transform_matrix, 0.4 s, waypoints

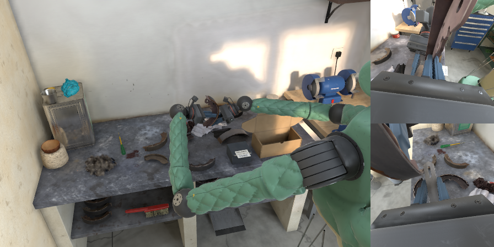R 855 224 249, 23 84 -49, 97 -19 13, 23. L 818 234 324, -7 -96 -28, -98 11 -15, 3. Base. Camera -414 845 1209, 78 -28 -57, -36 -93 -4
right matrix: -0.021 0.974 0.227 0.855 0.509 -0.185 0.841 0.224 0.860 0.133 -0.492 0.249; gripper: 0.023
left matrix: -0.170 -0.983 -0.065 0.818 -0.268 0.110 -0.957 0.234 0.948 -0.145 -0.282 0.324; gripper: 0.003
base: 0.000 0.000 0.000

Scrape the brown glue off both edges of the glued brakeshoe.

right matrix: -0.027 0.974 0.224 0.843 0.524 -0.177 0.833 0.181 0.851 0.140 -0.506 0.249; gripper: 0.001
left matrix: -0.181 -0.982 -0.062 0.818 -0.259 0.108 -0.960 0.234 0.949 -0.158 -0.274 0.325; gripper: 0.000
